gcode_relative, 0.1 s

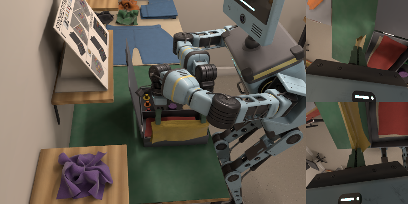R 360 210 181, 1 35 -94, -2 -94 -35, 4. L 553 210 189, 5 36 -93, 0 -93 -36, 2. Base. Camera 707 1115 1126, -10 -73 -67, -99 11 3

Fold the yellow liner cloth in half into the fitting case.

T1 G91 G1 X0.0 Y5.4 Z-7.8 A0.0 B0.0 C0.0 S5.0
T2 G91 G1 X-0.1 Y4.0 Z-8.0 A0.2 B0.0 C-0.1 S3.1
